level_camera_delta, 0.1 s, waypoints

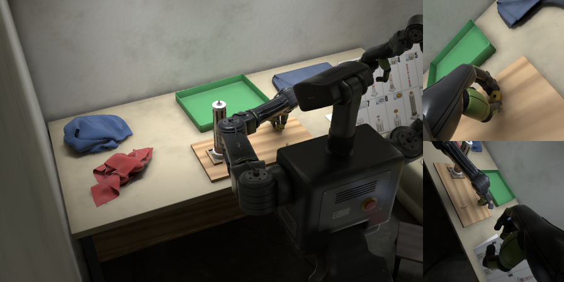R 474 850 1377, 0 100 0, -83 0 56, 18, tips 17 23 107, 17 70 108, 7 43 74, -10 40 66, -22 39 59. L 211 1149 1545, 0 100 0, 33 0 -94, 17, tips 16 -33 123, 24 -65 125, 5 -65 124, -10 -40 61, -21 -39 55. Base. Camera 1180, -3 62 79, 100 4 0

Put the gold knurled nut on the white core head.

R500500500500499500501t500499500i500500500m500500500r500500500l500500499 L499492500500500500485t503476490i498514496m500513495r500500498l501499499 B500501500
